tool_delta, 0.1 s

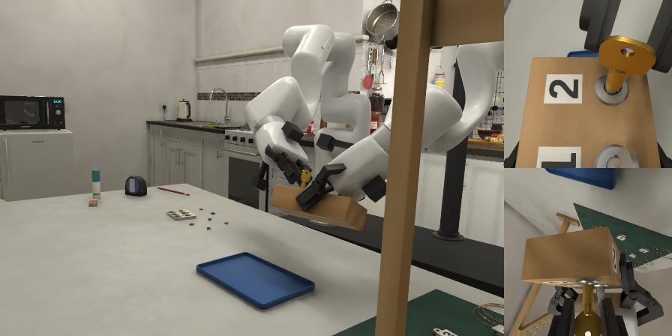R 92 136 808, 28 43 -86, 79 40 46, 21. L 123 180 723, -70 69 15, 57 42 71, 80. Camera 325, 0 15 99, 100 -3 0

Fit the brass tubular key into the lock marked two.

R503500502500500500479 L501500499500500500490
